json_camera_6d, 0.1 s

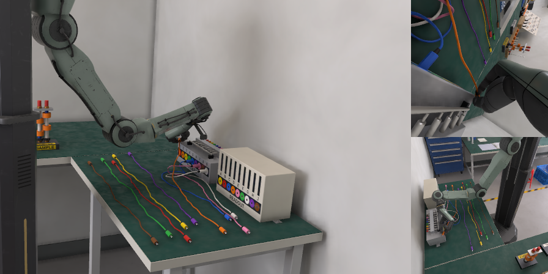R -111 11 2117, 10 35 93, -98 18 4, 0, tips 19 43 148, 21 69 150, 8 53 82, -13 50 72. Base. Camera 663, 8 -96 -26
{"arm": {"position": [-0.111, 0.011, 2.117], "rotation": [0.151, 0.919, -0.365, -0.983, 0.178, 0.042], "gripper": 0.000, "thumb": [0.019, 0.043, 0.148], "index": [0.021, 0.069, 0.150], "middle": [0.008, 0.053, 0.082], "ring": [-0.013, 0.050, 0.072]}, "base": [0.000, 0.000, 0.000]}

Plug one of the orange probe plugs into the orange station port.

{"arm": {"position": [-0.125, 0.003, 2.107], "rotation": [0.111, 0.921, -0.373, -0.984, 0.155, 0.090], "gripper": 0.000, "thumb": [0.022, 0.061, 0.142], "index": [0.024, 0.052, 0.144], "middle": [0.008, 0.053, 0.079], "ring": [-0.013, 0.051, 0.070]}, "base": [0.000, 0.000, 0.000]}
